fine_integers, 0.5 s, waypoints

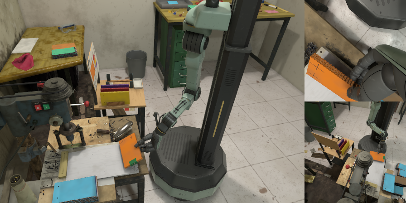R 310 293 523, 82 46 -34, -30 -17 -94, 7, tips 20 42 149, 30 69 149, 8 68 149, -14 52 67. Base. Camera 60 1142 1561, 16 -77 -62, -97 -23 3
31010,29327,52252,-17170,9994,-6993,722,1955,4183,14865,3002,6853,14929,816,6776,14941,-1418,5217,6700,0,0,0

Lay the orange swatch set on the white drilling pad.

31004,29363,50864,-17089,9994,-6994,0,2207,6921,13848,2798,5609,14422,687,5257,14126,-1422,5224,6703,-1,0,-3
